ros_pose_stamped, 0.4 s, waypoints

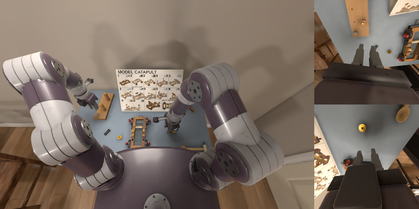R 291 -62 104, -1 12 -99, -95 -30 -3, 28. L 398 372 171, 0 -1 -100, -33 -94 1, 21. Base. Head 0 57. Camera 12 1 806, 54 0 -84, 0 -100 0
right_pose: {position: {x: 0.2907, y: -0.0625, z: 0.1040}, orientation: {x: -0.806, y: 0.589, z: 0.038, w: 0.047}}
right_gripper: {position: 0.0278}
left_pose: {position: {x: 0.3983, y: 0.3718, z: 0.1710}, orientation: {x: 0.986, y: -0.167, z: 0.001, w: 0.004}}
left_gripper: {position: 0.0207}
base: {forward: 0.0000, left: 0.0000, turn_left: 0.000}
head: {pan: 0.000, tilt: 1.001}

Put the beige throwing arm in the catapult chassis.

right_pose: {position: {x: 0.2812, y: -0.1049, z: 0.1033}, orientation: {x: -0.602, y: 0.795, z: 0.060, w: 0.041}}
left_pose: {position: {x: 0.3983, y: 0.3717, z: 0.1711}, orientation: {x: 0.986, y: -0.167, z: 0.001, w: 0.003}}
base: {forward: 0.0001, left: 0.0000, turn_left: 0.000}
